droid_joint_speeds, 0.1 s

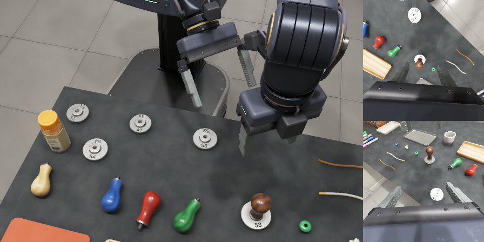R joints -68 71 -20 76 -7 2 19, 448 361 125, 50 58 -64, 76 -66 -1, 110. L joints 36 46 35 48 -45 87 -148, 568 475 189, 1 1 -100, -67 75 0, 69. Torso joints 524. Camera 923 481 721, -52 -23 -82, -41 91 0

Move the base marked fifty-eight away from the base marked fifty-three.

[-0.01, 0.00, -0.01, 0.01, 0.00, -0.01, 0.00, 0.00, 0.02, -0.05, 0.00, 0.11, 0.01, -0.05, 0.04, 0.01, 0.001]
